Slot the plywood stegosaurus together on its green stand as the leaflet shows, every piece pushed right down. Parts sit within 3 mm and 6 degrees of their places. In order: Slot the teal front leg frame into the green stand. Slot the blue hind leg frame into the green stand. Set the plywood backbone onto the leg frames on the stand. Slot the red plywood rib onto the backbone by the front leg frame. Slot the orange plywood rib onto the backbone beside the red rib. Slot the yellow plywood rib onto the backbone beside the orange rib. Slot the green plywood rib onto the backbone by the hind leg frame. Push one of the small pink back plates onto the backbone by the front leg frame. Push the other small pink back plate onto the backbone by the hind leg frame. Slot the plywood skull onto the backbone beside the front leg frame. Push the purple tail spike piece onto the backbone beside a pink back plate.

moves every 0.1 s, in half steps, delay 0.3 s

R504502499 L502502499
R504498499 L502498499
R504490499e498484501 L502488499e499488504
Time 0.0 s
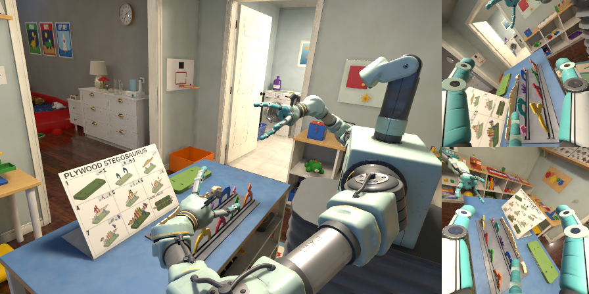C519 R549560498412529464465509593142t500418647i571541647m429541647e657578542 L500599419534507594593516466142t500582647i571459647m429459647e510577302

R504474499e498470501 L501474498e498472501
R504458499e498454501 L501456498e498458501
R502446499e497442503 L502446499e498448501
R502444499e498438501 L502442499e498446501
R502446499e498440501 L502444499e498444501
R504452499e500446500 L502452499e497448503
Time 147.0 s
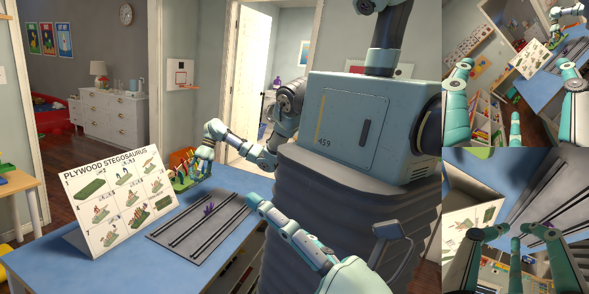C519 R483630510473589463584503446022t500480647i516509646m484509647e559599503 L519561319440507580580516558142t500582647i571459647m429459647e622539263

R567544449480498507500
R543548470486498505500
R520542487
hold
R502514501
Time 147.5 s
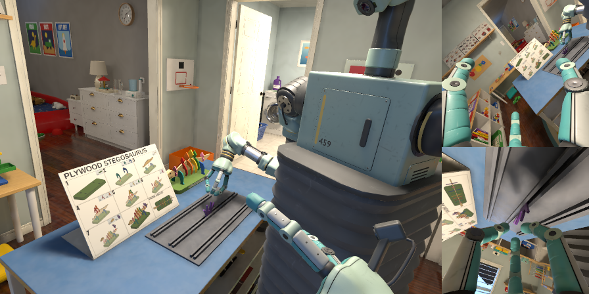C519 R502637494466578447585501447024t500480647i517510646m483510647e578607488 L520561319440507580580516558142t500582647i571459647m429459647e622539263

hold
hold
hold
hold
hold
R499504504
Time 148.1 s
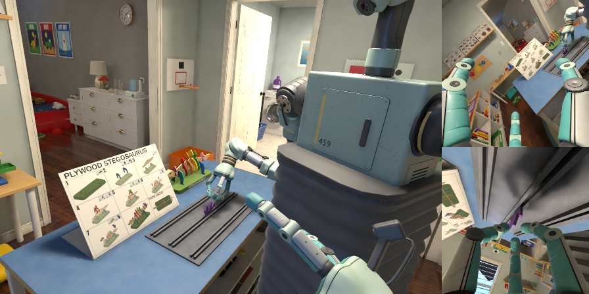C519 R504641493466577445585500447024t500480647i517510646m483510647e579609484 L519561319440507580580516558142t500582647i571459647m429459647e622539263

hold
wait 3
R499518496
R496534491
R493552486
R491560485e471522451
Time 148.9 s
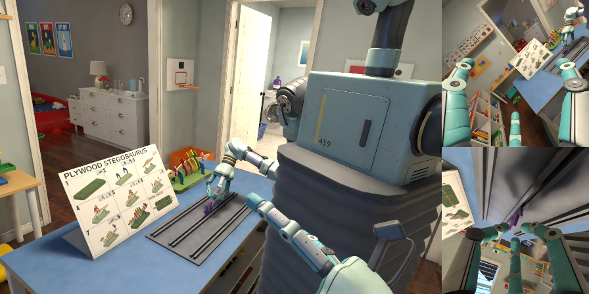C519 R504642493466577445585500447024t500480647i517510646m483510647e579609484 L519561319440507580580516558142t500582647i571459647m429459647e622539263

R491556487e468520455
R492548490
R495532495
hold
hold
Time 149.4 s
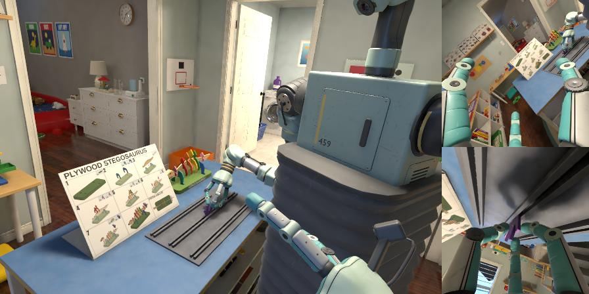C519 R502650491466576445585500447024t500480647i517510646m483510647e574612477 L519561319440507580580516558142t500582647i571459647m429459647e622539263

hold
Ri503501501
hold
Rt500505500i498498501m505497500
hold
Rt500505500i497498501m505497500
Rt500505500i496497500m505497500
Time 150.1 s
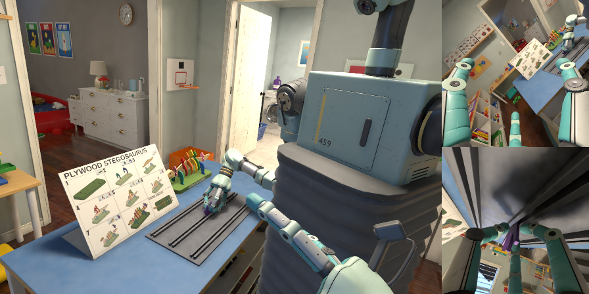C519 R501654490466577445585500447023t500480647i515510646m483510647e572613474 L519561319440507580580516558142t500582647i571459647m429459647e622539263

Rt500505500i495497500m505497500
Rt500505500i495497500m505497500
Rt500500499i495496499m501499499
Ri494496499
Rt500505498i496497498m505496498
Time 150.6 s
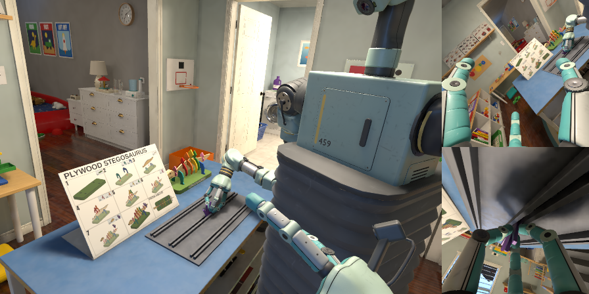C519 R501654490466577445585500447011t500487647i512507647m489506647e572613474 L519561319440507580580516558142t500582647i571459647m429459647e622539263

Rt500511496i491494494m511493494
Rt500515493i486490489m516490490
Rt500516492i485489488m517489489
R499492502i486490489
R499472502m515490490
